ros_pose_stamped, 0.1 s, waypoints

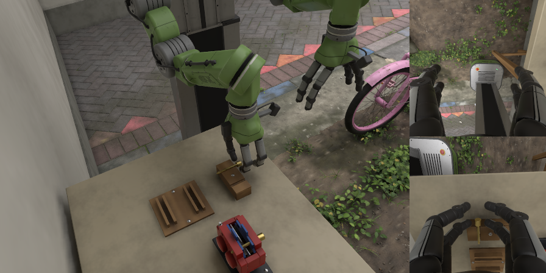R 466 -122 34, 0 0 -100, 100 6 0, 23, tips 18 -20 146, 18 20 147, -18 20 147, -18 -20 146. L 441 130 127, 0 0 -100, 0 -100 0, 126, tips 18 74 147, 18 -74 147, -18 -74 147, -18 74 147. Base. Camera 953 -360 613, -71 21 -67, 38 92 -11
right_pose: {position: {x: 0.4660, y: -0.1216, z: 0.0344}, orientation: {x: -0.686, y: -0.727, z: 0.001, w: 0.002}}
right_gripper: {position: 0.0234}
right_thumb: {thumb_x: 0.0184, thumb_y: -0.0197, thumb_z: 0.1463}
right_index: {index_x: 0.0184, index_y: 0.0198, index_z: 0.1465}
right_middle: {middle_x: -0.0184, middle_y: 0.0199, middle_z: 0.1466}
right_ring: {ring_x: -0.0184, ring_y: -0.0198, ring_z: 0.1464}
left_pose: {position: {x: 0.4409, y: 0.1303, z: 0.1268}, orientation: {x: 1.000, y: 0.000, z: -0.001, w: 0.000}}
left_gripper: {position: 0.1261}
left_thumb: {thumb_x: 0.0184, thumb_y: 0.0740, thumb_z: 0.1466}
left_index: {index_x: 0.0184, index_y: -0.0741, index_z: 0.1465}
left_middle: {middle_x: -0.0184, middle_y: -0.0741, middle_z: 0.1465}
left_ring: {ring_x: -0.0184, ring_y: 0.0741, ring_z: 0.1465}
base: {forward: 0.0000, left: 0.0000, turn_left: 0.000}

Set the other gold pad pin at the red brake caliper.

right_pose: {position: {x: 0.4662, y: -0.1219, z: 0.0311}, orientation: {x: -0.686, y: -0.727, z: 0.000, w: 0.000}}
right_gripper: {position: 0.0235}
right_index: {index_x: 0.0184, index_y: 0.0203, index_z: 0.1465}
right_middle: {middle_x: -0.0184, middle_y: 0.0200, middle_z: 0.1466}
right_ring: {ring_x: -0.0184, ring_y: -0.0199, ring_z: 0.1463}
left_pose: {position: {x: 0.4408, y: 0.1304, z: 0.1267}, orientation: {x: 1.000, y: 0.000, z: 0.000, w: 0.000}}
base: {forward: 0.0001, left: -0.0003, turn_left: -0.001}
